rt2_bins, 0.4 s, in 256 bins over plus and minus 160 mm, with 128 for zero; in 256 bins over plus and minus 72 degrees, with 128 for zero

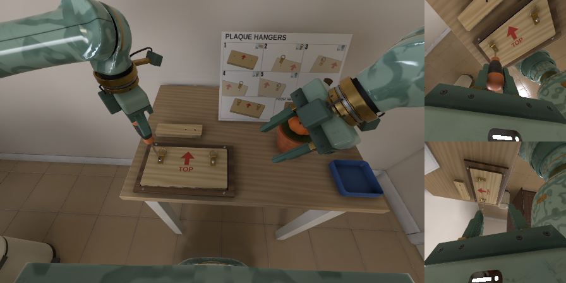R 347 -113 235, 5 59 -80, -93 -27 -25, 56. L 420 178 194, 1 0 -100, -76 -65 -1, 29. Base. Head 1 54. Camera 139 2 515, 59 1 -80, 2 -100 0

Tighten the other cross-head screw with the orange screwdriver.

0 128 128 128 128 128 128 125 127 125 128 127 128 209 254 128 128 128 128 128
